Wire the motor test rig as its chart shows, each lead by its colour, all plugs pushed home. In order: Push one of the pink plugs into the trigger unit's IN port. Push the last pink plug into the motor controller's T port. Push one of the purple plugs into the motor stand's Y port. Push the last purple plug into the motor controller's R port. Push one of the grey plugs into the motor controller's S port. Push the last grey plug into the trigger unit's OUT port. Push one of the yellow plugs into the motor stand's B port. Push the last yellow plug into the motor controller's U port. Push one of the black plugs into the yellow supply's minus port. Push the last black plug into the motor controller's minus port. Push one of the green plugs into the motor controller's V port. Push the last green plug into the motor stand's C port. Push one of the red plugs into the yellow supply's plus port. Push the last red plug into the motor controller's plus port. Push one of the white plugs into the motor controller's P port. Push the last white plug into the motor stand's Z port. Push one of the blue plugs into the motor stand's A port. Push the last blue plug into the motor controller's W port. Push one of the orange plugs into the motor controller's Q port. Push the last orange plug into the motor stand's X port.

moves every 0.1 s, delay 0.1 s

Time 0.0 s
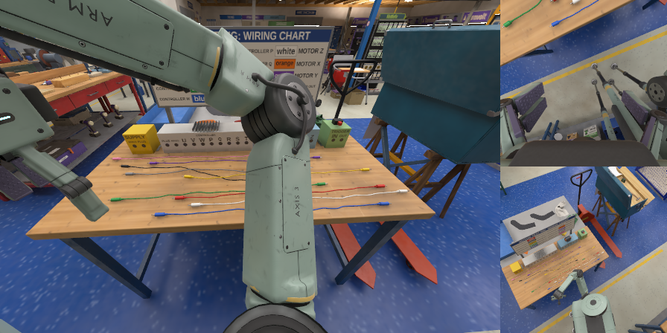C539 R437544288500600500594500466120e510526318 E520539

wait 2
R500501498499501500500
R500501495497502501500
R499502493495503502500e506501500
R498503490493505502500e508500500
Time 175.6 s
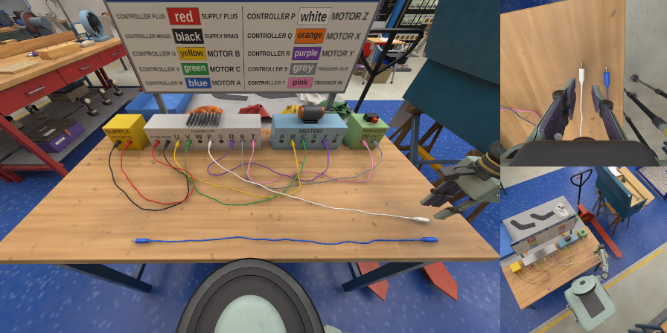C546 R624599308502600500484500401028e584556228 E500546

hold
R501507501
R501516502500500500496
R501523503
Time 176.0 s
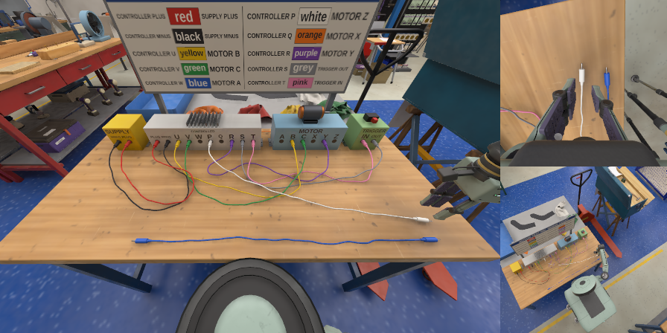C546 R624600308503600500483501401028e584556228 E500546

R502525503e502509500
R502523502
R500517501
R499513500
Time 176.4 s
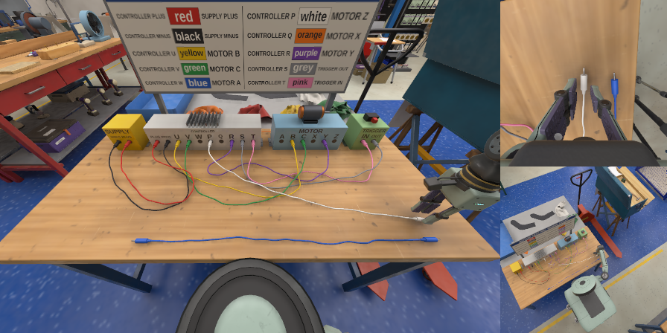C546 R625610309503600500483500401024e585561228 E500546

R500509500
hold
R500501500
R500500500500500500476
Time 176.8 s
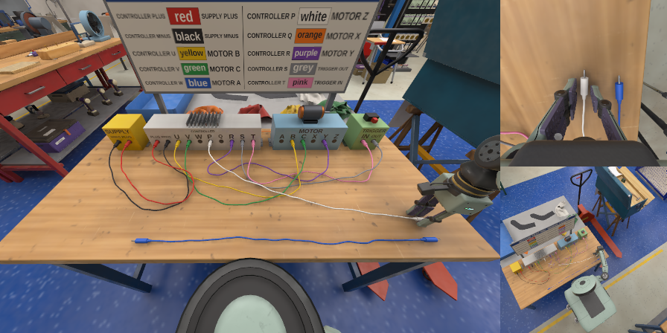C546 R625614309503600500483500401024e585563228 E500546

hold
hold
hold
hold
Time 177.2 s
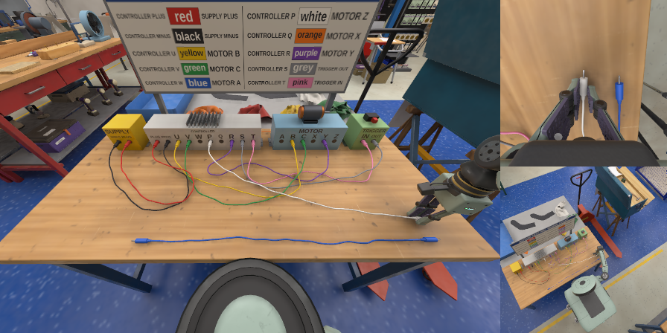C546 R625614309503600500483500401013e585563228 E500546

hold
hold
hold
R496490500500498500500
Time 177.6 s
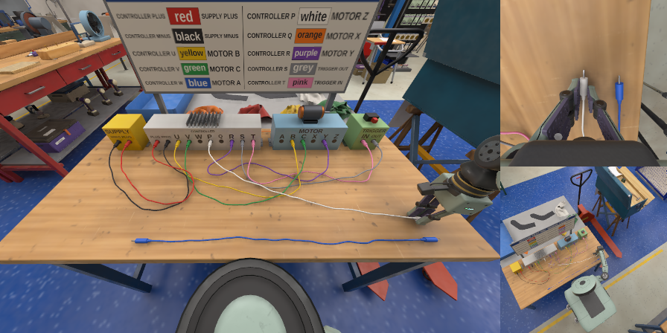C546 R625614309503600500483500401012e585563228 E500546

R492478502500495500500
R490470507500489499500
R488468513499484500500e499483512
R488471517499482500500e499484514
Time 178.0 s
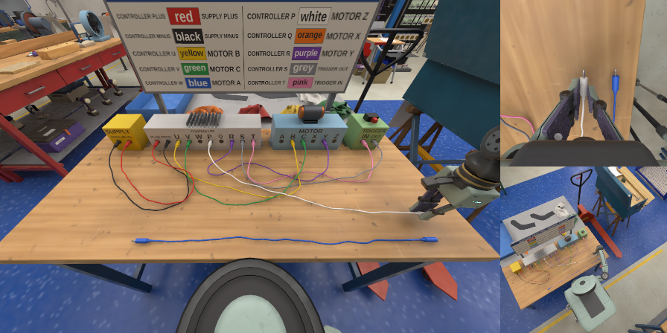C546 R622606310503600500492501400012e585560228 E500546

R489474519500481500500e500488516
R490479521500481500500e501492518
R489484522500482500500e501494519
R488488525500481500500e501496521
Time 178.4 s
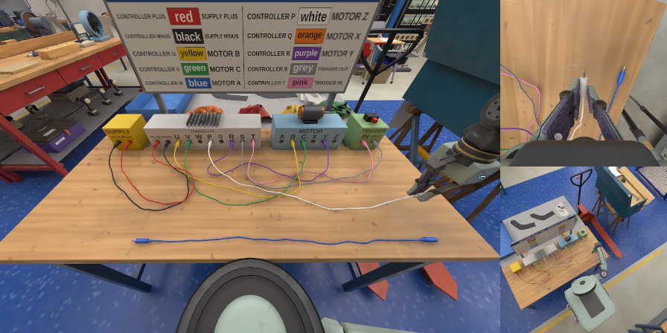C546 R617595318503600501520500402012e585554235 E500546

R487491526500481500500e501497522
R487495527500482500500e501498523
R486497529500481500500e501500525
R486499530500481500500e500501525
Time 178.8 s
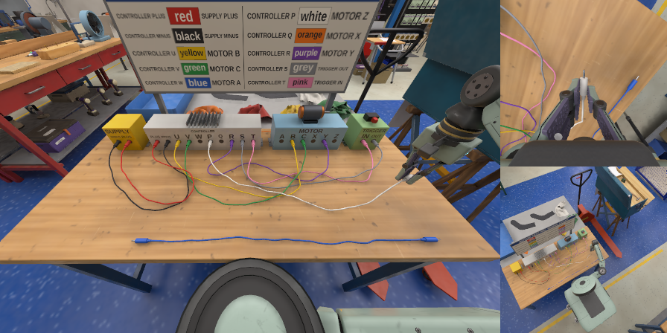C546 R611590330503600501547500412012e585553245 E500546

R486500530500481500500e500502527
R487500530500481500500e499502527
R486500530501481500500e498501526
R486500530501481500500e497502526
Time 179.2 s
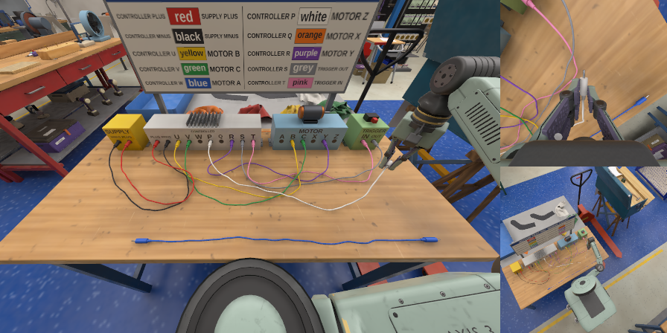C546 R605590343502600502571500429012e585553257 E500546

R486500530500482500500e495501527
R485501530500481500500e494500528
R486501529501481499500
R485502529501481499500
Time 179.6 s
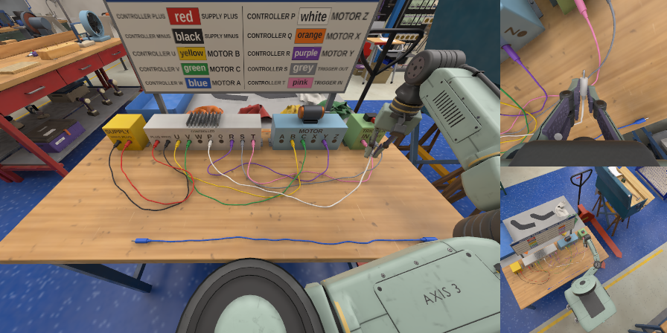C546 R599590356501600502588500453012e583554270 E500546

R484504528500482500500
R483507526500481500500
R483511523500481500500
R483517519501483500500e496506514
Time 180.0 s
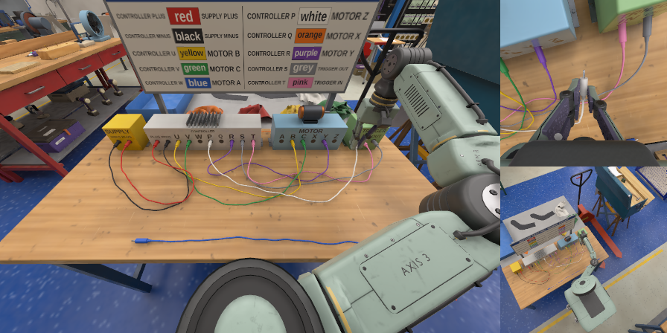C546 R592592368500600502598500480012e580555281 E500546

R485521516501487500500
R491521511500493500500
R497518507500497500500
R500510504
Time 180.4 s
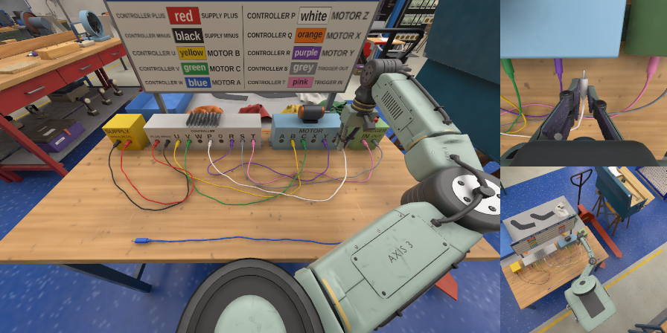C546 R586600376500600502600500500012e578559287 E500546

hold
hold
hold
R501500505
R501501510
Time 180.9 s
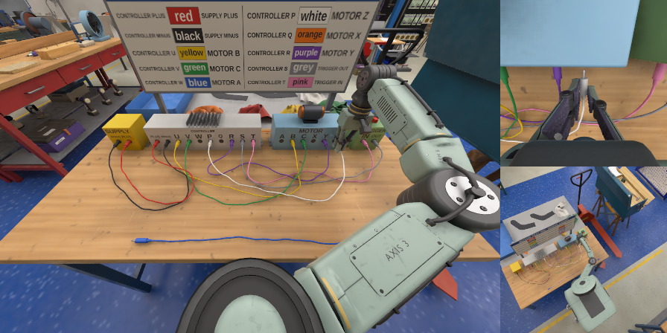C546 R586603377500600503600500501012e579561287 E500546

R501501511
R500500510
R500499509500499499500
R500499511
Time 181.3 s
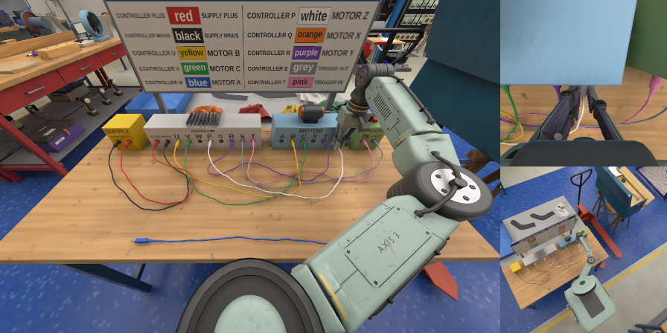C546 R586603381500600502600500500012e576561292 E500546

R500500512501500500500
R500500511
R500500510
R499500505
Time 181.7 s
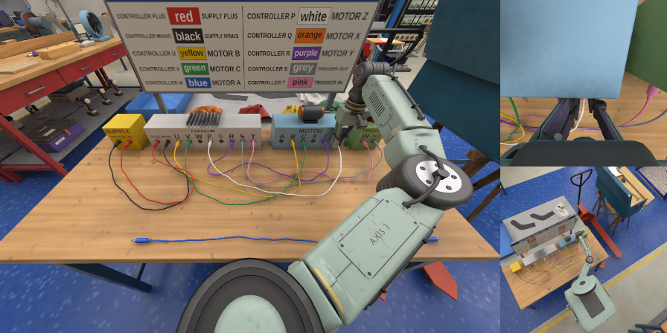C546 R587603384500600501600500501012e573561297 E500546

R500500502
R500500498
hold
R499499498
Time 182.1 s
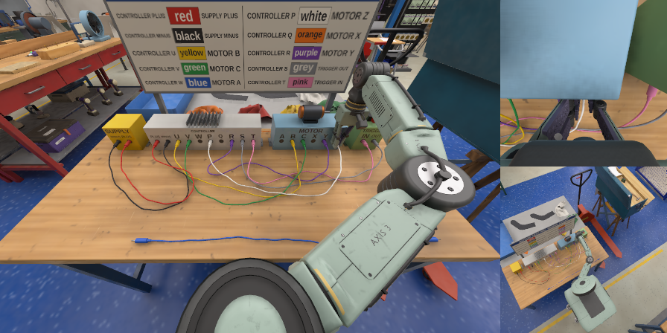C546 R587603384500600502600500501012e574561295 E500546

hold
hold
R500499498499500500516
hold
hold
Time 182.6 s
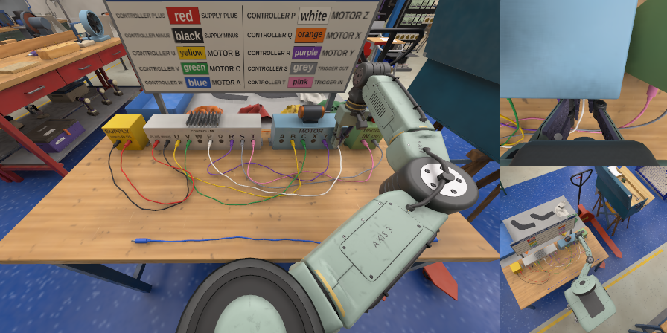C546 R586603384500600502600500501013e574561295 E500546

hold
hold
hold
R500494499e499493498
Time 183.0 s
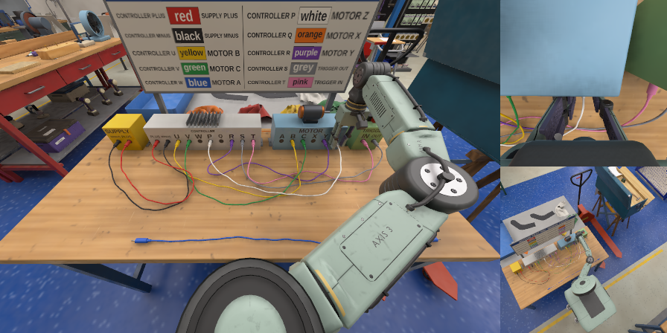C546 R587603383500600502600500501028e574561295 E500546

R500484496
R502477488500503500500
R507476478500509500500
R511481470500514500500
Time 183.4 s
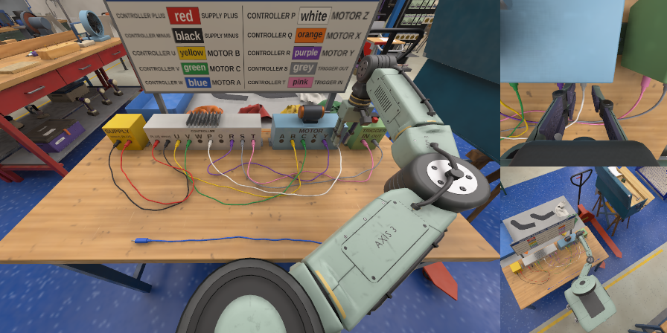C546 R587597381501600502600499499028e575557293 E500546

R513486465500517501500e514492466
R514492463500518501500e514495464
R515496462500519500500e512495463
R515499462500519500500
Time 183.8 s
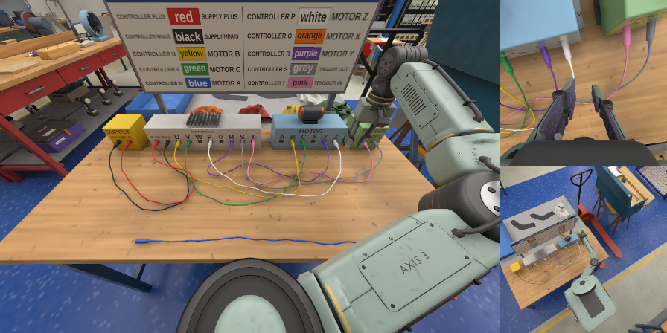C546 R592591366501600503597500475028e581555279 E500546

R515499462499519501500
R516500461499519501500
R516501462499519501500e505499465
R515500462500519501500e503497464
